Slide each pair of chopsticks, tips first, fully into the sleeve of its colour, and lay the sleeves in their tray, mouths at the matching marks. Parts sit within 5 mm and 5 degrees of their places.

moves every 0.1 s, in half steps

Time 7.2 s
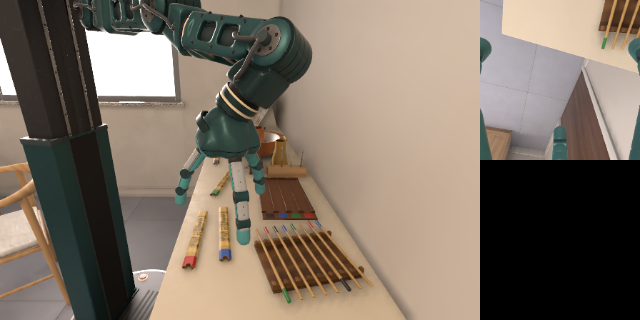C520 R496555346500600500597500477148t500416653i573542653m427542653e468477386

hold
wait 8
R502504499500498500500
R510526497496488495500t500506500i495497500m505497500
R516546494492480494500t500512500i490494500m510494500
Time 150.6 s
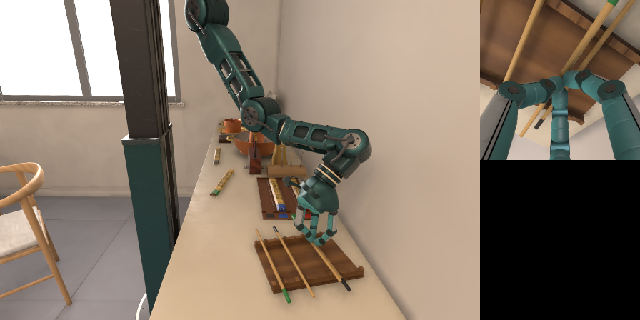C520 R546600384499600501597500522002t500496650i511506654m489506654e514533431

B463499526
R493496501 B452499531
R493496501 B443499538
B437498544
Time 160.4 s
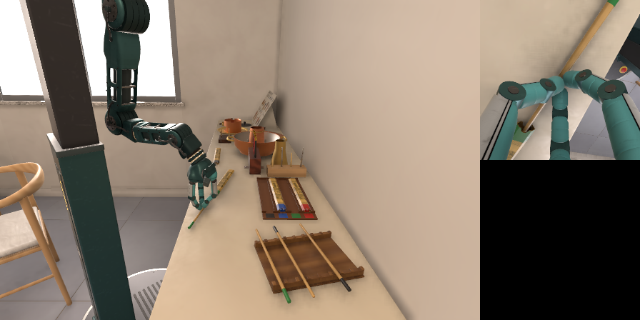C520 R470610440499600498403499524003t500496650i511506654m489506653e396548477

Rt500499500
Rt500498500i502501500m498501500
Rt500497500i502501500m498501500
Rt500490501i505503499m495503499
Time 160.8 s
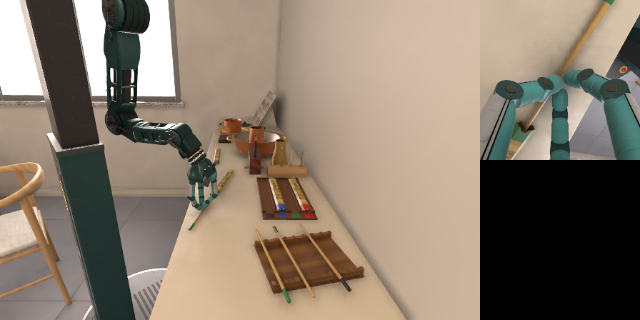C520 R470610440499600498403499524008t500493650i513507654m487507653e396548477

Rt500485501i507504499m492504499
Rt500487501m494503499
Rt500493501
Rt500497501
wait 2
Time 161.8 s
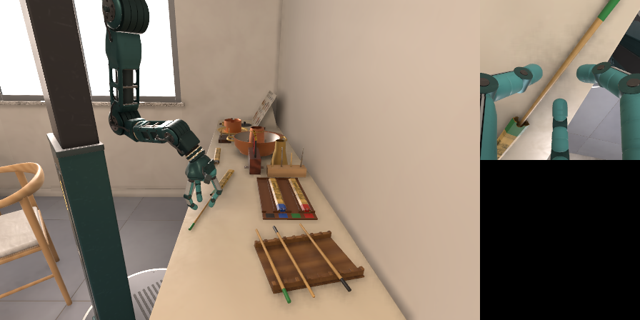C520 R470606436499600498401500513047t500467652i527516652m472516652e400549478

R488496418502450499500
R482514415502448499500
R480528430502458499500
R485530452500470500500
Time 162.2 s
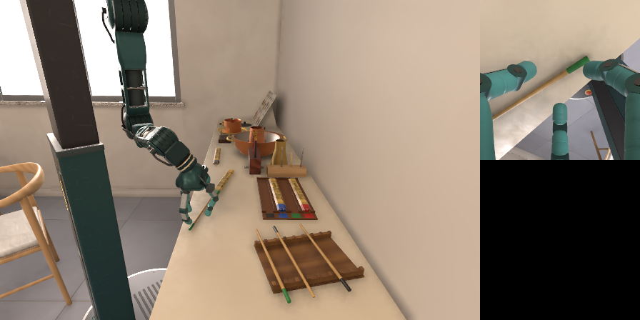C520 R467608420501600500402501479057t500463652i532518652m468519652e413551471

R493524482500484500500
R500516506498494501500
R503508521
R506504532
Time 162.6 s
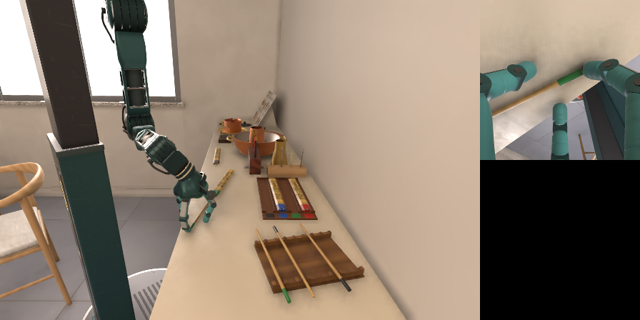C520 R466612419501600500404501472057t500463652i532518652m468519652e414551470

R512500551
R515500569
R516500584
R517500588
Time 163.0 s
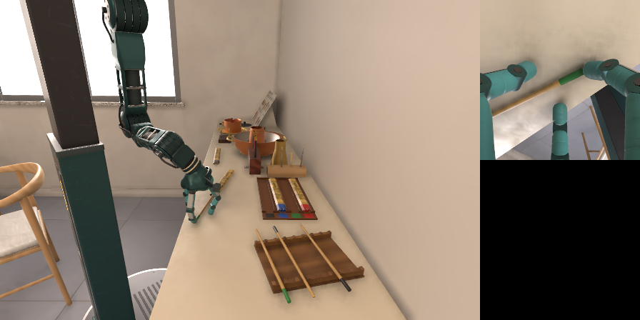C520 R469612432500600499404500472057t500463652i532518652m468519652e407550476

R519500589
R520500588
R519500587
R519500584
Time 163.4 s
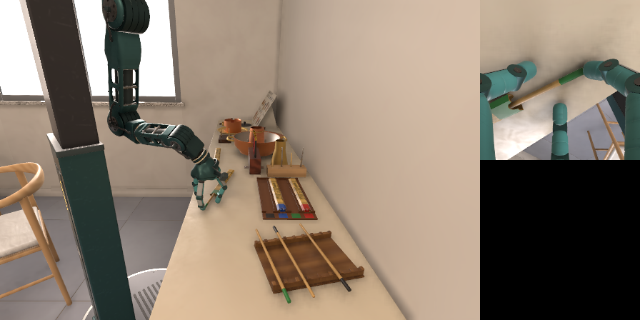C520 R473612450500600499404500472057t500463652i532518652m468519652e397548476

R517500578
R516498568
R513498555
R511496541
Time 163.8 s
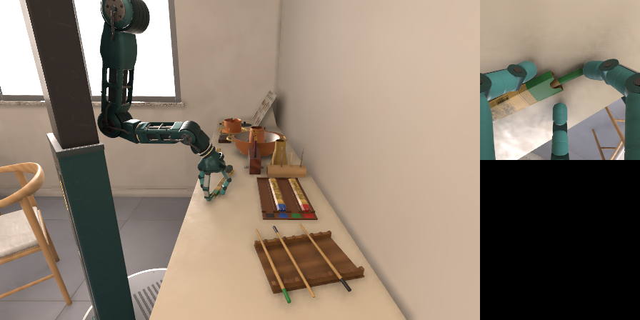C520 R476611465500600499404500472057t500463652i532518652m468519652e394548469

R504494517
R499490496
R495484485
R495478485
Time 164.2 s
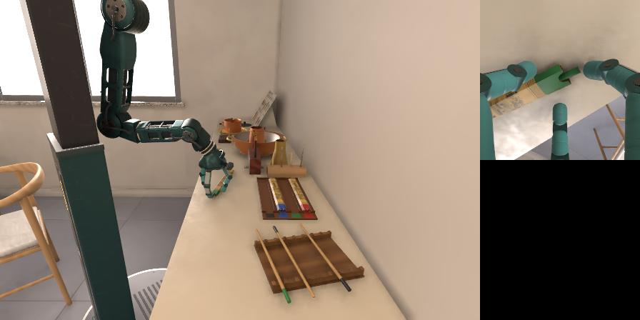C520 R477609466501600500404501472057t500463652i532518652m468519652e394548469

R498484491
hold
hold
R508482485t500503500i498499500m502499500
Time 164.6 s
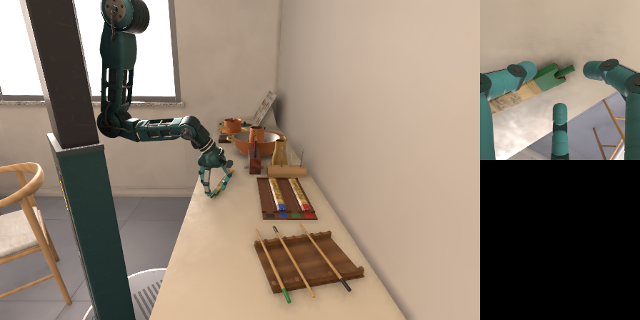C520 R476607465501600500404500472057t500463652i532518652m468519652e394548469

R517462464t500508500i493496500m507496500
R533452434501502502500t500512500i490494500m510494500
R545452408t500512500i490494500m510494500
R552454392500502500500t500511500i490494500m510494500
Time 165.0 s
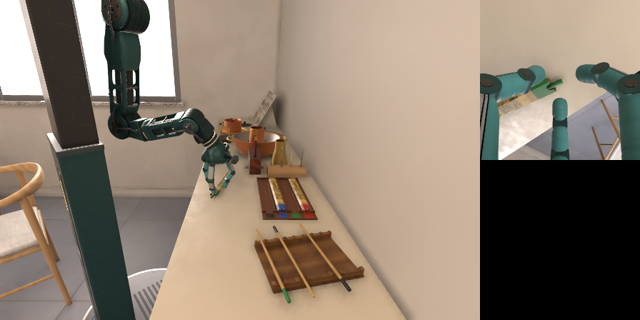C520 R481600455500600500404500473039t500473652i525514653m475514652e404550471

R554458388500502500500t500504499i495497498m505497498
R556460387498502501500t500512495i484491493m515491493
R556462387498504501500t500502500i498499500m502499500
R556468387t500505498i493496497m506496497
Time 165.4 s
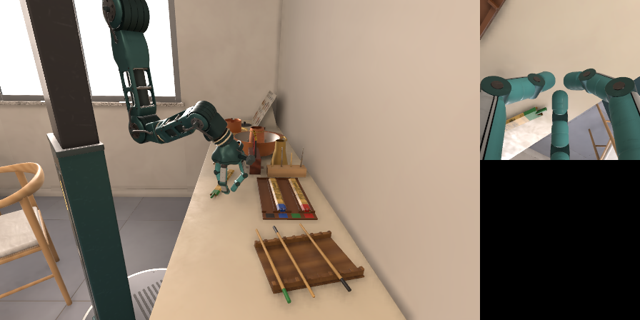C520 R494590429500600500403500475011t500485650i511507649m488507649e424550460

R556472387500502500500t500496502i505503503m495503503
R557476385500502500500t500502499i497498499m503499499
R557480382t500507497i490495495m509495496
R557486382497504500500t500498501i501501501m498501501
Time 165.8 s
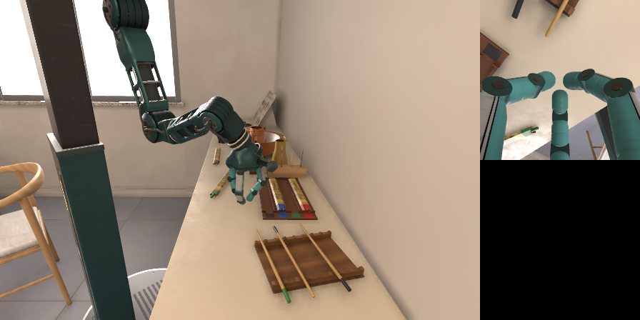C520 R505585404500600501403500476007t500487649i509505649m490506649e441544443

R554492385t500494503i507504504m494503504
R551496393
R546498406500502500500
R535500430
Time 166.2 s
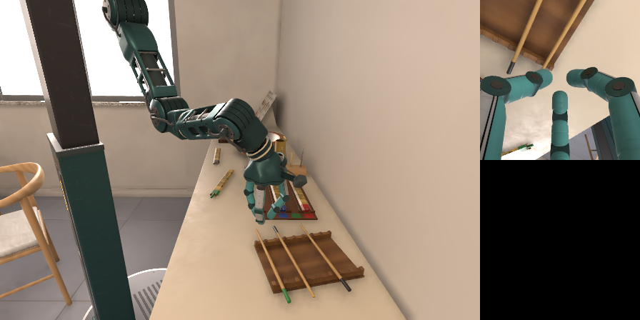C520 R516584381499600501402499478019t500481652i515509652m485509652e454531425

R523500454499502498500
R510502478
hold
hold
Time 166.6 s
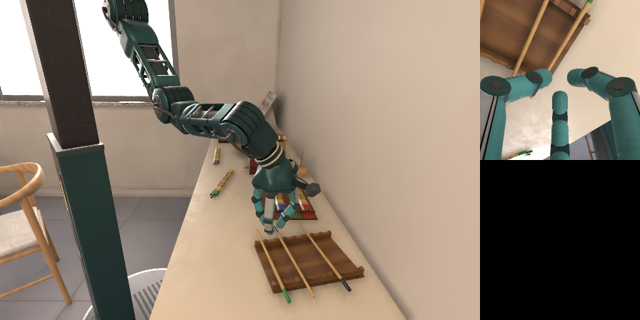C520 R519584375500600501402500479020t500481652i516509653m484509653e458525420

R501500502
hold
hold
hold
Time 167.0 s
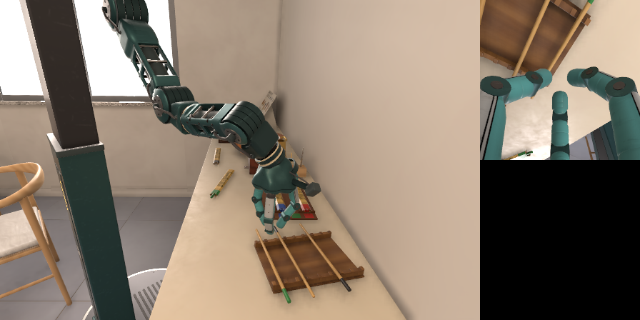C520 R519584375500600500402500479020t500481652i516509653m484509653e458525420

R498510501e500510500
R498526501e500526500
R498542501e500538500
R500552500e502540499
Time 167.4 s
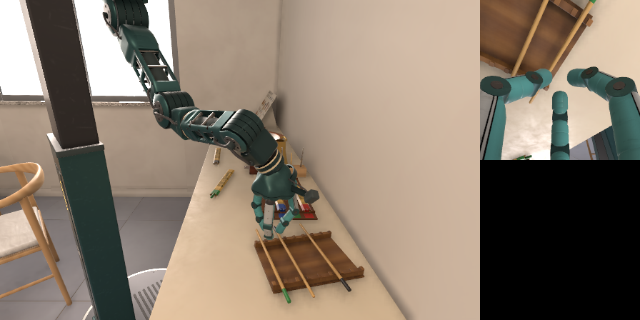C520 R519589375500600500402500479020t500481652i516509653m484509653e458529420

R502548499e502540499
R500542500e500542500
R500536500e500542500
R498528501e500542500
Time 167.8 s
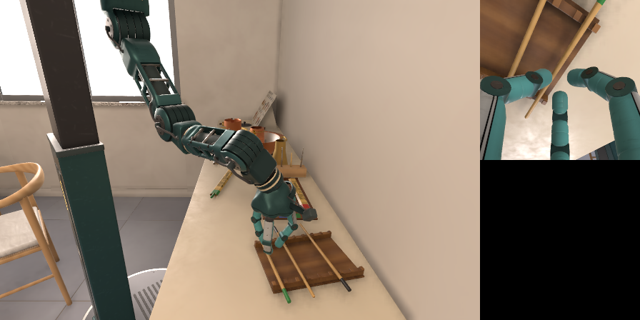C520 R519599375500600500402500479020t500481652i516509653m484509653e458538420

R500512500e500526500
hold
hold
hold
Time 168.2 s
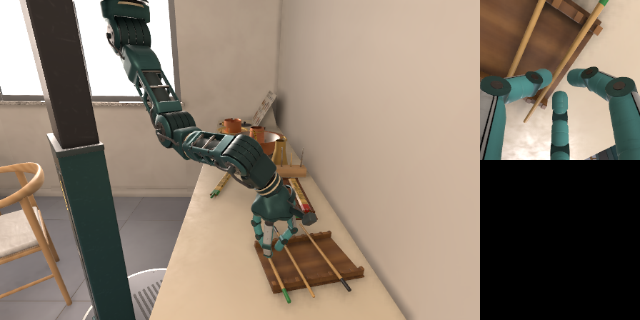C520 R519600375500600500402500479020t500481652i516509653m484509653e458541420

hold
hold
R498502501
hold
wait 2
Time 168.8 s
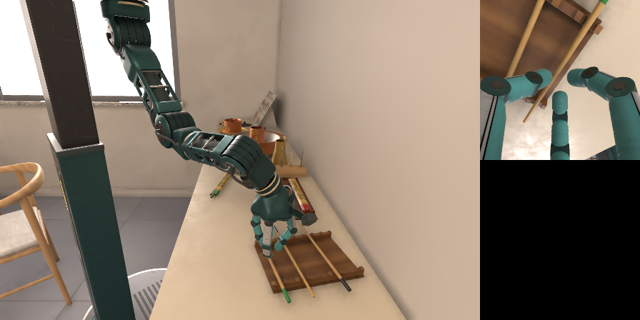C520 R519600375500600500402500479020t500481652i516509653m484509653e458541420

R499516498
R500532497
R500534497
R499526498
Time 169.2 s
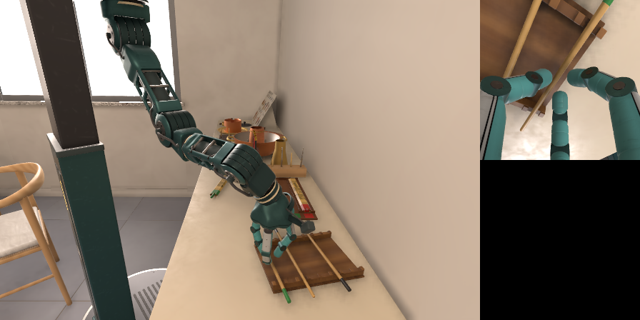C520 R519605375500600500402500479020t500481652i516509653m484509653e458541420

R500514500
R500504500499500498500
hold
hold
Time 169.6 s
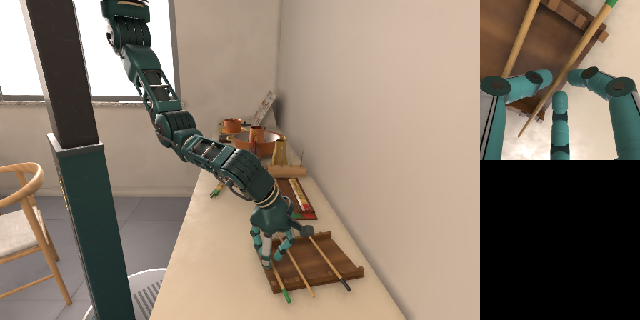C520 R519607375500600500402500479020t500481652i516509653m484509653e458541420

Rt500507501i494497500m506497500
Rt500512497
Rt500514496i494497500m506497500
Rt500513495
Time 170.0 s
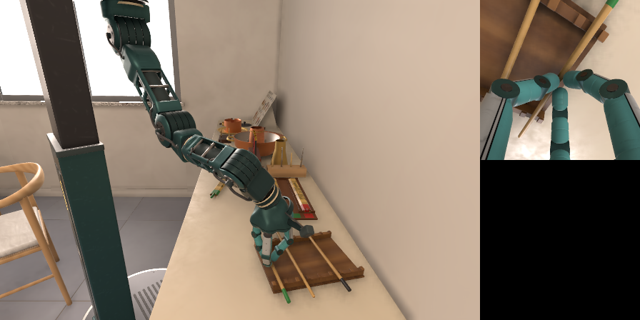C520 R519607375500600500402500479005t500492650i511506653m489506653e458541420

Rt500514494
Rt500513494i497498499
Rt500514493i495497497m504498498
Rt500515492i493496496m506497497
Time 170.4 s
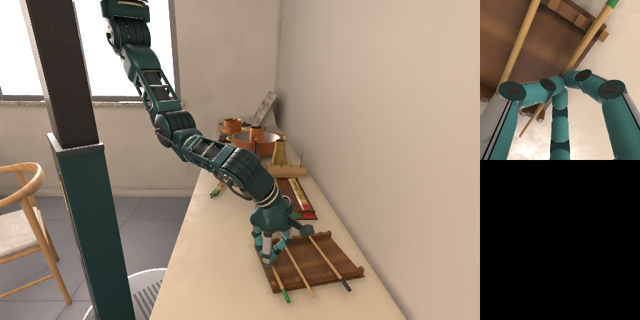C520 R519607375500600500402500479002t500497650i511506654m489506654e458541420

Rt500516490i492495495m507496495
Rm508495495
Rt500514492i493496496
hold
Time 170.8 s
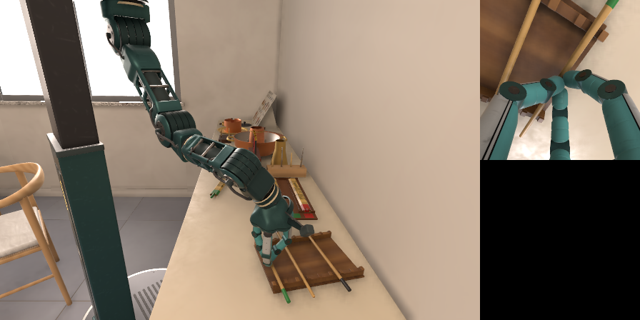C520 R519607375500600500402500479003t500497650i511506654m489506654e458541420

hold
R500496500e500492500
R500484500e500480500
R500466500e500466500
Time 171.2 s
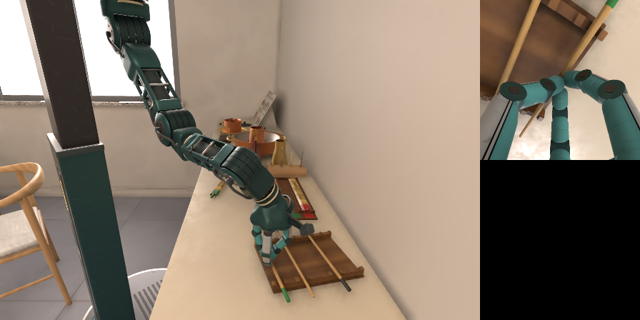C520 R519605375500600500402500479003t500496651i511506654m489506654e458539420

R500452500e500458500
R498444501e500456500
R498448501e500456500
R500452500e500456500
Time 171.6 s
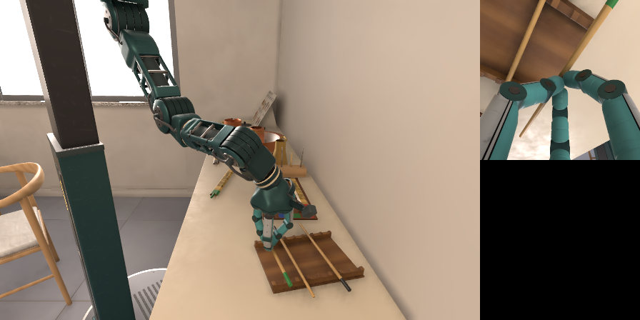C520 R519595375500600500402500479003t500496651i511506654m489506654e457530420

R500460500e502456499
R500456500e502456499
R500454500e500456500
R500458500e500456500
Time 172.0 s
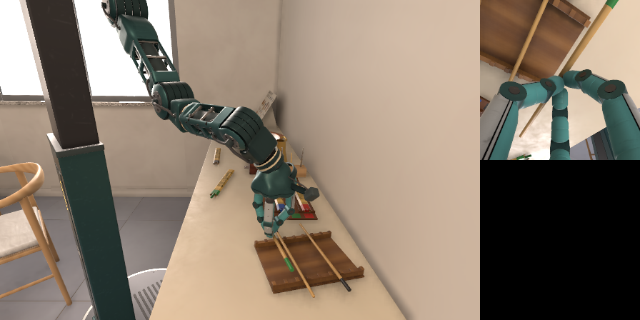C520 R519586375500600500402500479003t500496651i511506654m489506654e458521420

R498458501e500456500
R498456501e500456500
R500460500e502454499
R500472500e502456499
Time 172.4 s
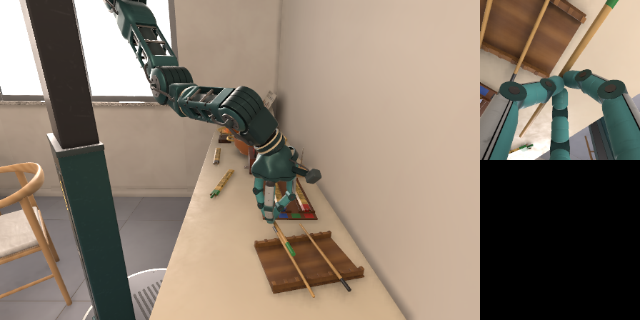C520 R519577375500600500402500479003t500496651i511506654m489506654e457512420

R501486502e502474499
hold
hold
hold
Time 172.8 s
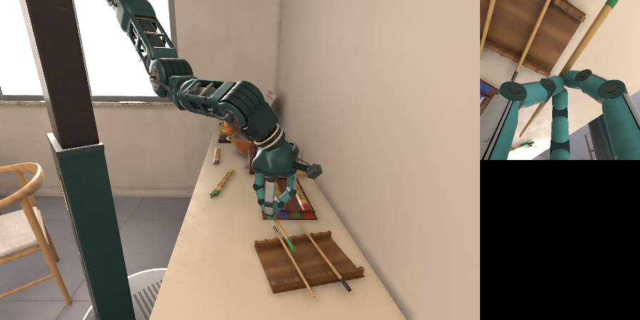C520 R519575375500600500402500479003t500496651i511506654m489506654e458508420

hold
R488502510500502500500
R477508522500506500500
R459516541500512500500
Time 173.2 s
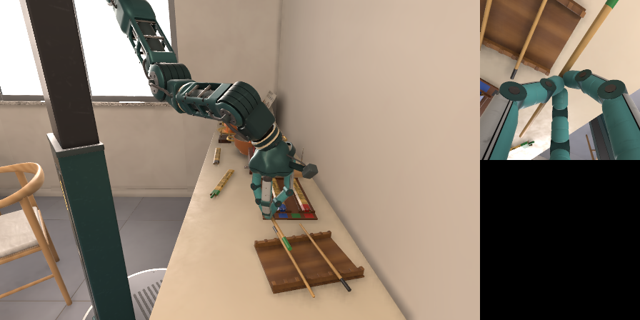C520 R517575376500600500402500480003t500496651i511506654m489506654e455512423

R445520555498514501500
R430528568498518501500
R423532576498520501500
R420538579500522500500
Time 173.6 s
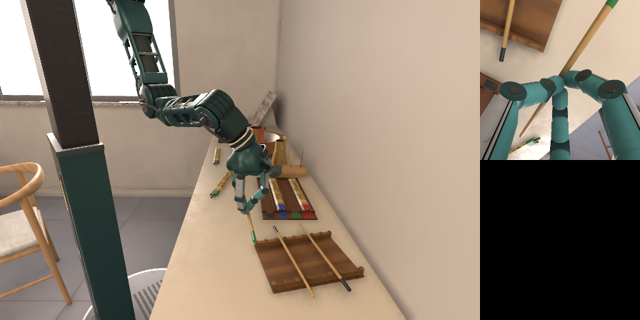C520 R503581390500600499400500493003t500496651i511506654m489506654e441526439

R422542578500522500500
R422546578498520501500
R423550576498520501500
R425556575498520501500
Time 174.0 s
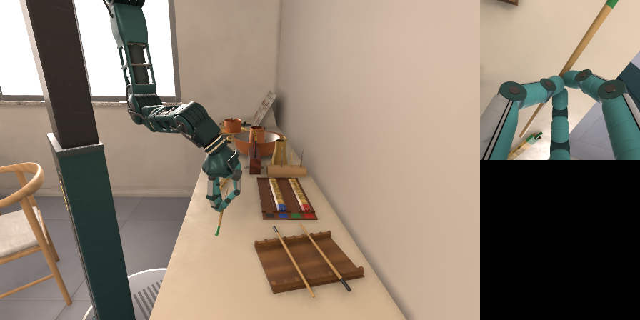C520 R487591407500600498400500508003t500496651i511506654m489506654e424534458

R428558572500520500500
R433554566500518500500
R442548558498516501500
R460546539498510501500
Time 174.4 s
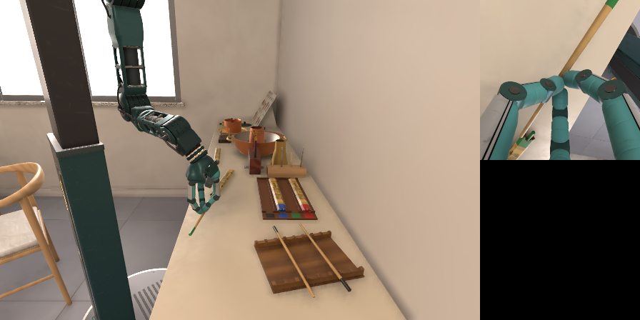C520 R473602421499600498402500522003t500496651i511506654m489506654e410534472

R480540520
R495524507500502500500
R500508500
hold
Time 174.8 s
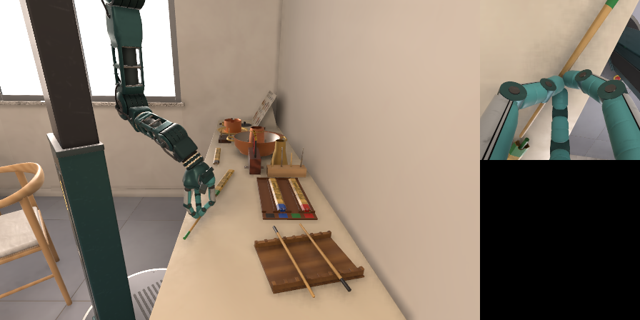C520 R470607423499600497403500524003t500496651i511506654m489506654e408534474

hold
R496508514502500499500
R495514528
R496514532
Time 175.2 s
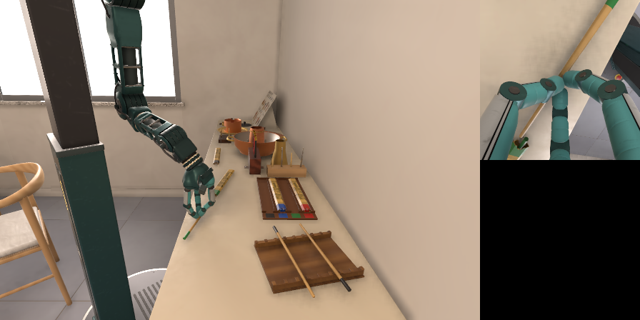C520 R470609426499600498403500524003t500496651i511506654m489506654e407534475

R499508527
R501502523
R500500518
R499500517
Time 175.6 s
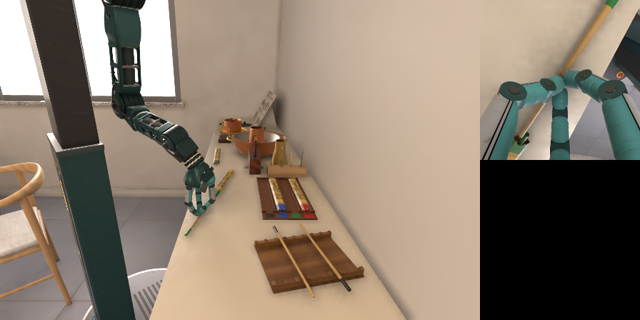C520 R470610431499600498403500524003t500496651i511506654m489506654e404533476

R499500517
R500500516
R503502516
R504502520
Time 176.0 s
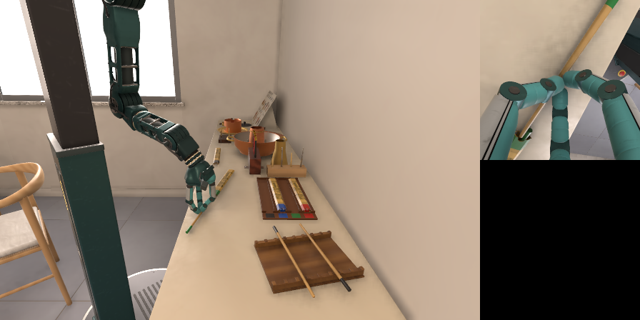C520 R470610434500600498403500524003t500496651i511506654m489506654e402533477

R505500522
R505500525
R505500525
R504500517
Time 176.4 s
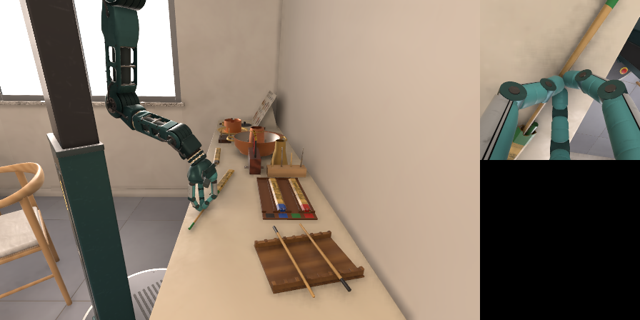C520 R471610439499600498403500524003t500496651i511506654m489506654e399533476

hold
hold
hold
Rt500507496i496498498m504498498
Rt500501500i501500500m499500500
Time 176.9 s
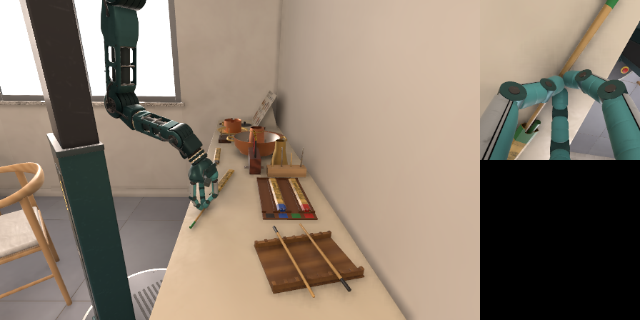C520 R471610440499600498403500524003t500496651i511506654m489506654e399532475

Rt500499500
Rt500498500i502501500m498501500
Rt500495500i502501500m498501500
Rt500488501i506503499m494503499
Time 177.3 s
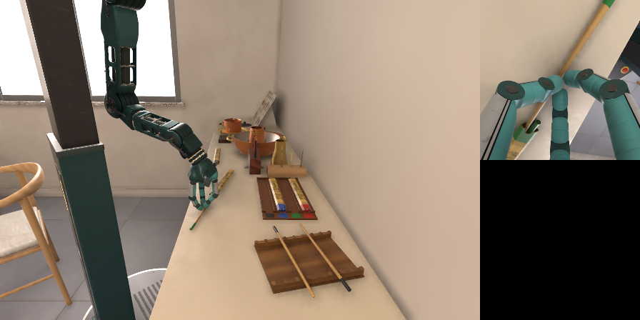C520 R471610440500600498403500524007t500494651i513507654m487507654e399532475

Rt500485501i508504499m492505499
Ri506503499m494503499
Rt500494501
hold
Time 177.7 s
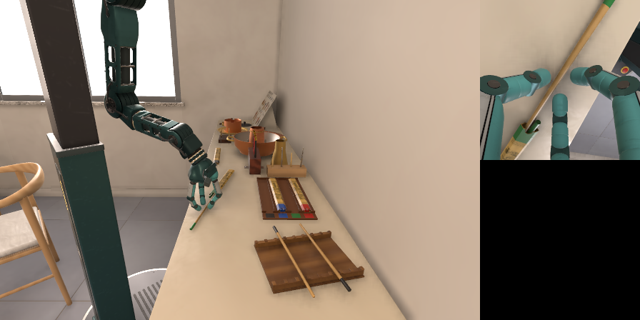C520 R471610440500600498403500524027t500478653i519511653m481511652e399532475

hold
hold
R500484487500496500500t500494500i504503500m496503500
R497470471500492500500t500489500i509505500m491505500
R494470447502484499500t500486500i512507500m488507500
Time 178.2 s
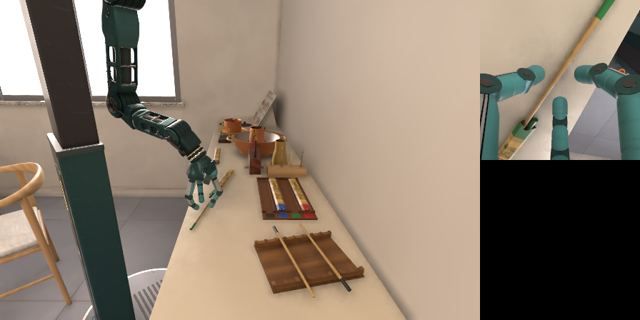C520 R471606436500600498402500520042t500470653i525514653m475515652e400533477

R493478430503474500500
R488494421503460500500
R483510425501448502500
R483522438500448500500
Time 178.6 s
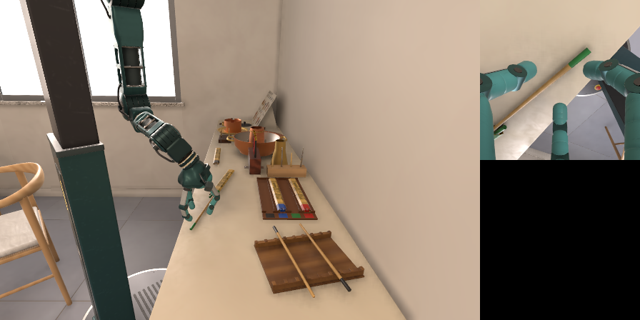C520 R468606421500600500400500490057t500463653i532519653m468519653e411534473

R488526455500456500500
R492526478500472500500
R497522497
R500514513
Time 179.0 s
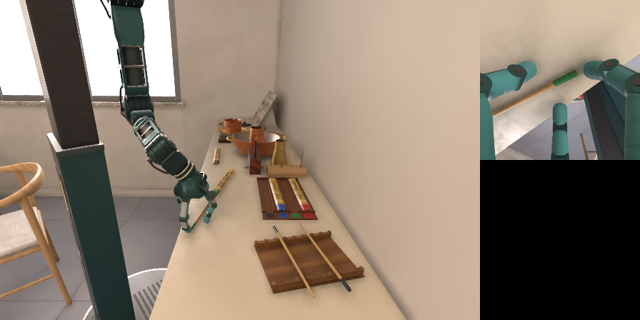C520 R467611417501600500404501474058t500463653i532519653m468519653e416535466

R505506525
R508502540
R512500553
R515500569
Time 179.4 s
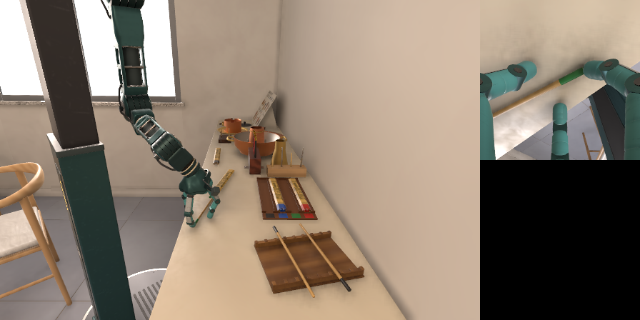C520 R469612426500600500403500474058t500463653i532519653m468519653e413535470

R518500582
R517500588
R519500587
R519500587
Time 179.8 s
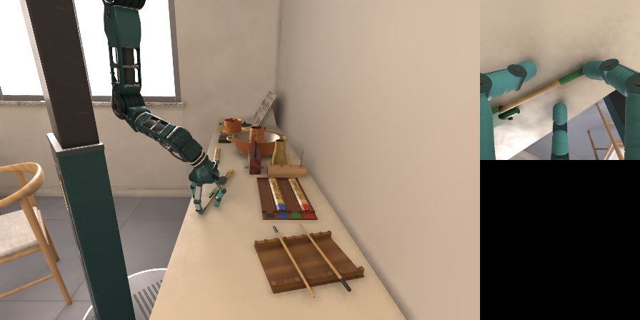C520 R473612444500600500403500474058t500463653i532519653m468519653e405534475

R518500585
R515500579
R513500573
R509500563
